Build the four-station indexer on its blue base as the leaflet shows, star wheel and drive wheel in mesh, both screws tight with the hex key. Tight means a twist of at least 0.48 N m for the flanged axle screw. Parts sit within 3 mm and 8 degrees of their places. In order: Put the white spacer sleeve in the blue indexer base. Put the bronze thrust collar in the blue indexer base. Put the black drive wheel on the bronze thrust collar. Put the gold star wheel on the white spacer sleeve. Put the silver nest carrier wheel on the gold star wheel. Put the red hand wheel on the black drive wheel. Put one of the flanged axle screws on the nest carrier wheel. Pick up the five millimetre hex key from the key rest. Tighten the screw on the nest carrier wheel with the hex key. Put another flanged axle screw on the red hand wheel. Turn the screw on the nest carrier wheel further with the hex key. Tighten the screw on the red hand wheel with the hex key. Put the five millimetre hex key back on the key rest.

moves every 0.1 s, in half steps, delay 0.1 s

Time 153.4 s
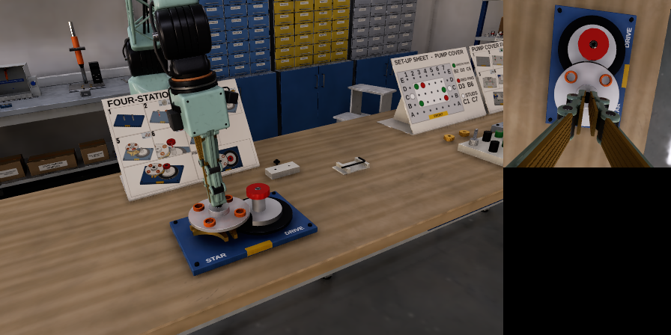C525 R475595422507600503541500409008e440425495

hold
R502502502
R502500502
R506492504
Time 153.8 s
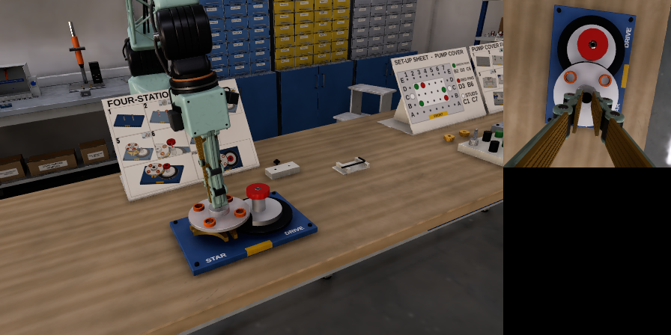C525 R476595422507600503541500409018e440425495

R512482508502500502512
R530468522504500502500
R553460537506500504500
R573456553508500506500
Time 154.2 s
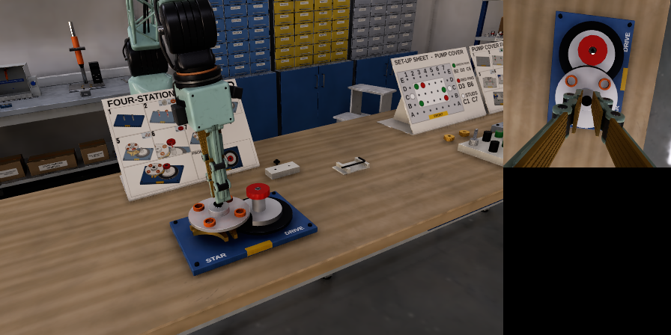C525 R479591424506600504541501409024e441423497

R585460561512500508500
R589470563514500508500
R591478563514500508500
R591494565514500506500
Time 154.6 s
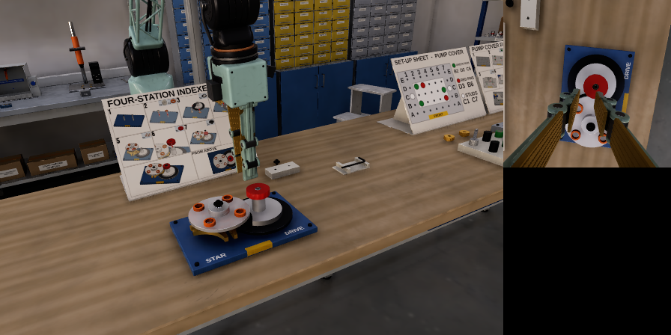C525 R495583435501600510541508409030e451421505

R593512565514500506500
R591526565514500506500
R593532565514500506500
R591536565514500504500
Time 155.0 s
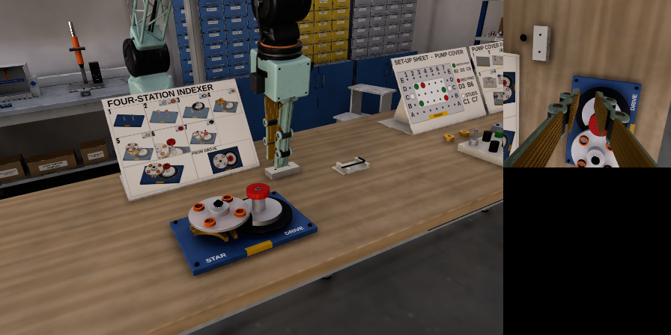C525 R513584449495598518540518410030e464425508

R593536565514500504500
R593534567514500504500
R593534565514500504500
R591536565514500504500
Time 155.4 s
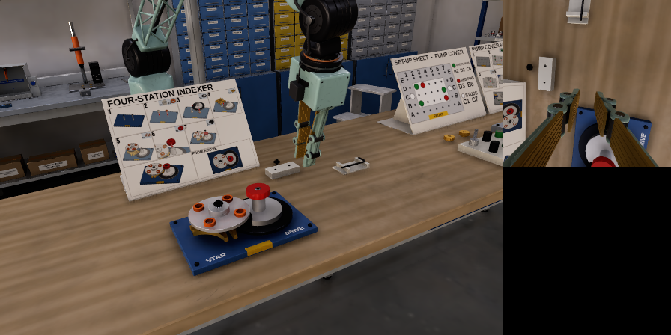C525 R532591462490596526539528412030e480435509

R591536565514500504500
R591534567514500504500
R593534565514502504500
R593536565514502504500
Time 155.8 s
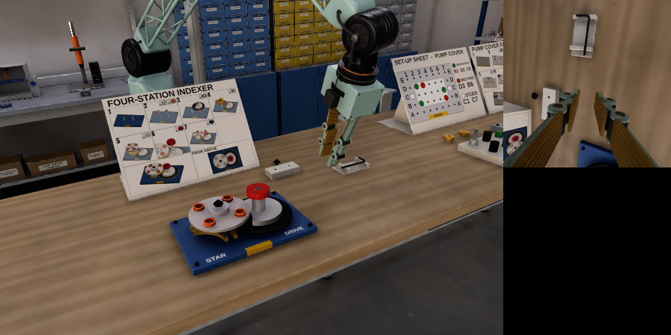C525 R551598476485593534538537415030e495447510

R591536565512502504500
R587534563512500502500
R581530557512500502500
R563524543510502502500
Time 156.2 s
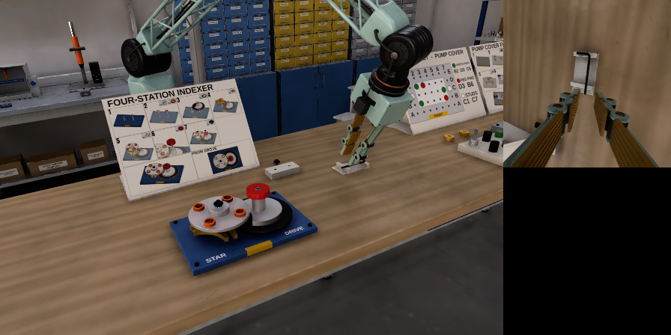C525 R570604489481589541536545418030e509461514

R542518529508502500500
R518508514
hold
hold
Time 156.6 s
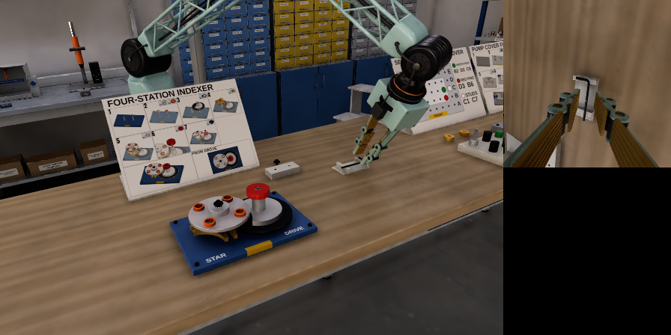C525 R579608496479587545535550421030e517470515

R500500498
hold
hold
R500504502500500500483
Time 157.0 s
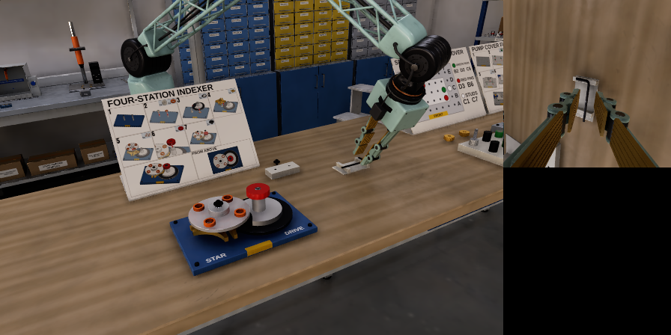C525 R579608496480587546535550421030e516470515

R498508504
R498514508
R496518508500498500500
R496520510
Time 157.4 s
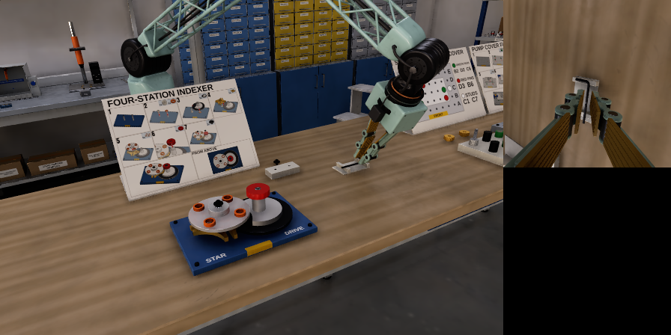C525 R579610497480587546535550421013e516470515

R496518510
R498514510
R498514508
R498512506
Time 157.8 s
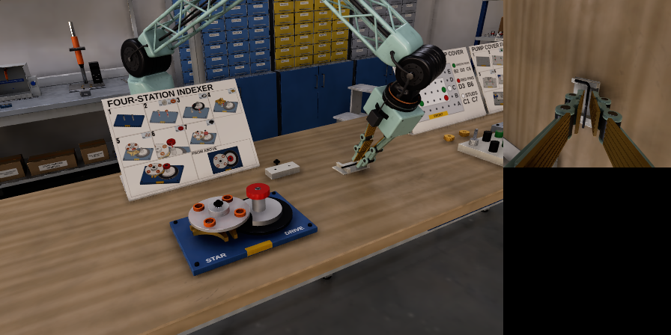C525 R578613499480587546536550421013e517471515

R498508504
hold
hold
R500500498500500500487
hold
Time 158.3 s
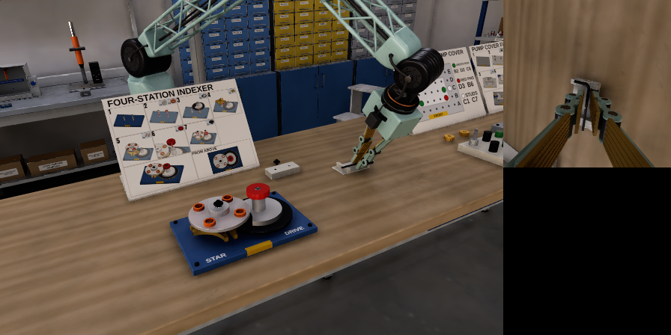C525 R578615499480587546536550421013e518471516

hold
hold
hold
hold
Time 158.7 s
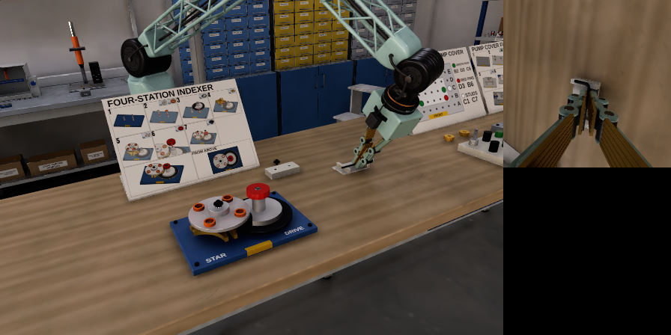C525 R578615499480587546536550421004e518471516

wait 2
R498488500
R494476496498498498500
R480462486496496492500
R464458473492494484500
R441458455488492476500
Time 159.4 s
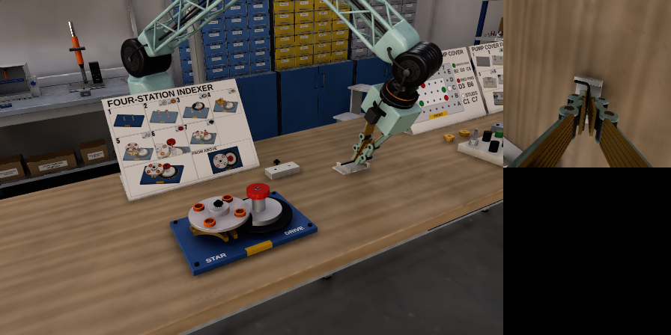C525 R576611498481588544538548421004e515467516

R423462439484492470500
R413464433482490468500
R413464431480488468500
R413466433476486470500
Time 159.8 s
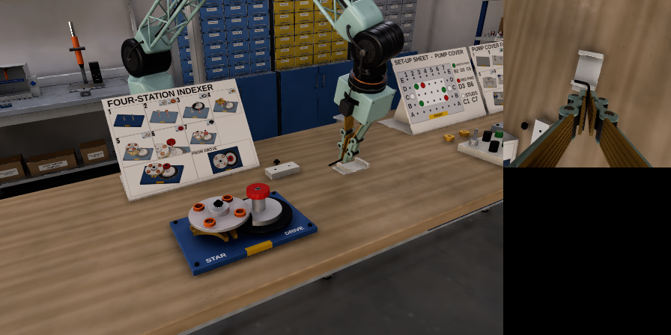C525 R562603487497594535551532420004e498445515

R413468433476486470500
R413466433476488470500
R413466433476488472500
R417470437478488474500
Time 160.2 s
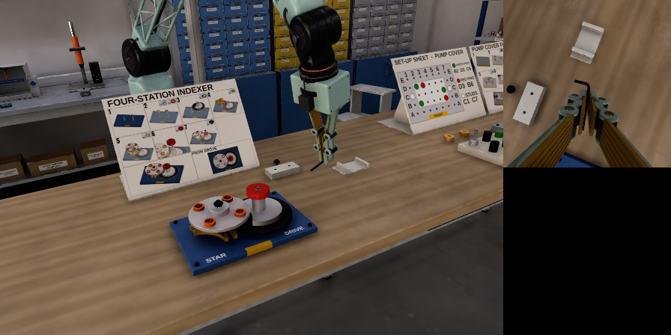C525 R544597473517596520563505422004e476427514

R423472441478490476500
R431476445480490478500
R435476449480490480500
R437478451480492482500
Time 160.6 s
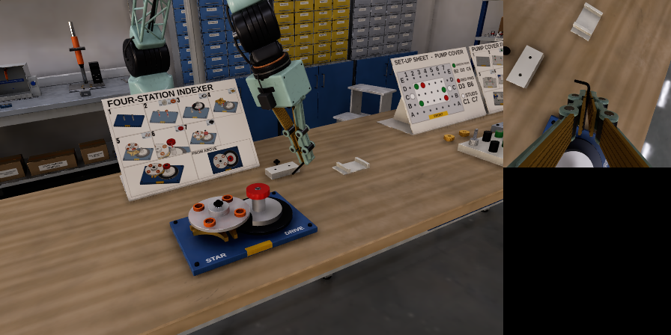C525 R528591461534594508567481428004e458418513

R437478453480492482500
R439476455480492482500
R441480455482492484500
R441480455482492482500
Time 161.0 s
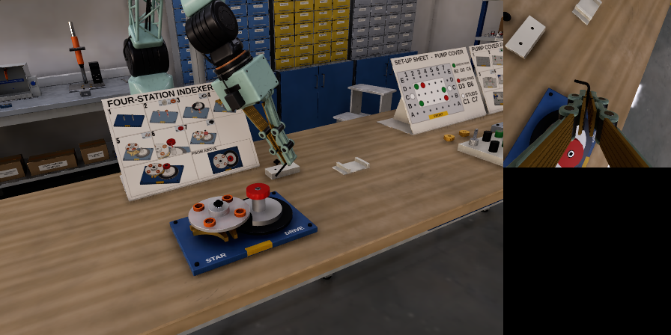C525 R515586451547588497567462436004e445413512

R439478453480492482500
R437480451480494480500
R435486449478494480500
R431494445476494480500
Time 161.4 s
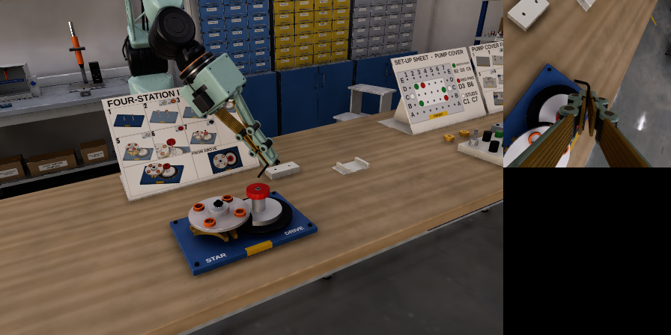C525 R503582442558581488565446446004e433412508

R425500441472492478500
R417508437470492476500
R413518433470494474500
R413522431468494474500
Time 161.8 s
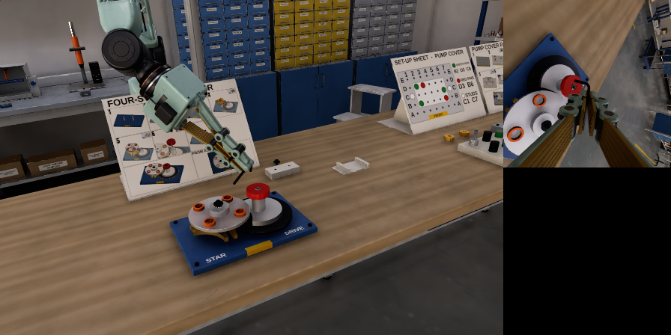C525 R488581430569569478558429461004e419417498

R425522441472496478500
R443522457478498484500
R466518475486500490500
R486514488492500496500
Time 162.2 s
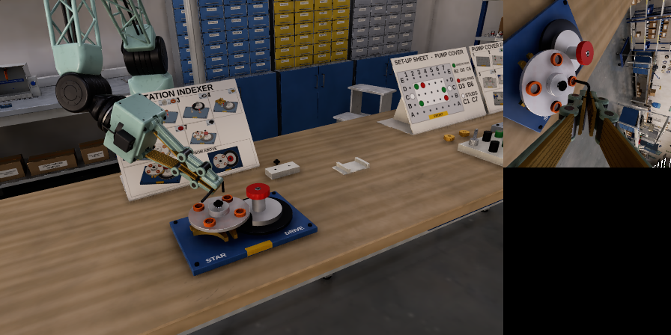C525 R472586418579553470548415478004e403429482

R498508498
R502504500500500500500
hold
R500500500
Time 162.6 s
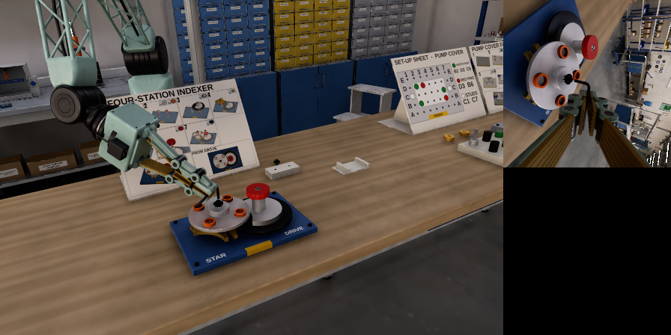C525 R470587416581550468546413481004e401433479

hold
hold
R500502500
R498504502
R498506502
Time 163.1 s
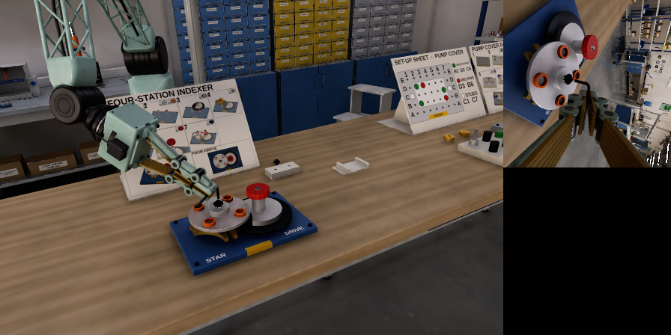C525 R470587416581550468546413481004e401433479

R498506500
R500508500
R502506500500496502500
R502506498500492502500
